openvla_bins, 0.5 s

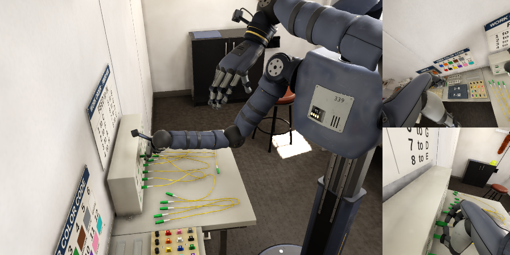R -198 128 1239, -40 75 53, 2 -57 82, 1, tips 17 35 106, 19 57 109, 6 45 63, -10 43 56, -22 41 51. L 102 -83 722, 5 85 53, 84 -32 44, 96, tips 15 12 123, 21 -106 124, 4 -106 125, -13 -107 122, -28 -104 102. Base. Camera 1787, -5 -85 -53

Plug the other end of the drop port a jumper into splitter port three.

135 133 131 118 109 117 11 128 128 128 127 132 127 128 126 134 128 126 131 128 128 130 128 128 128 128 128 128 255 128 128 128 128 128 128 128 128 128 128 128 128 128 128 128 128 128 128
